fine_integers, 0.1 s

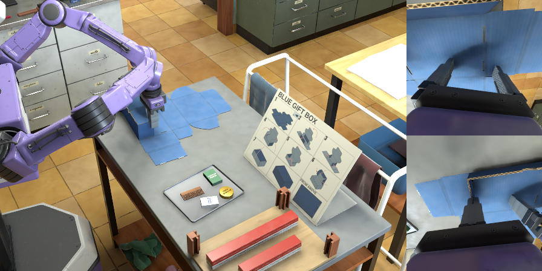R 526 -79 55, -1 0 -100, -13 99 0, 1. L 550 76 15, 1 0 -100, 16 99 0, 90. Base. Camera 204 -1449 1140, 27 73 -63, 93 -35 -1
52638,-7893,5538,2025,-31217,-18,130,54969,7579,1473,2547,31195,-31,9003,0,0,0

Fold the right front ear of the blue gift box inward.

52114,-5411,4981,9230,-30011,-35,0,54970,7614,-934,2821,31277,-48,9031,-1,0,0
